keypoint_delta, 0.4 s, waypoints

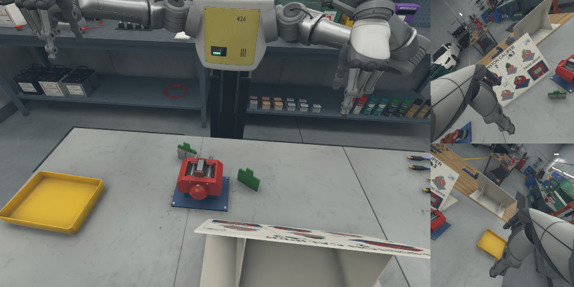R -334 180 504, 0 100 0, -14 0 -99, 67, tips 9 -7 134, 17 106 136, 6 47 80, -10 43 71. L 279 250 414, -1 100 0, 18 0 98, 68, tips 9 7 134, 17 -107 135, 6 -47 81, -11 -43 71. Camera 1463, 1 69 72, 100 -1 0

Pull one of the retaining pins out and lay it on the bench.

R500501501497500478503500521t503517501i500487499m500500500r500500500 L455484503500500473476498531t503484498i500519494m500500501r500500500
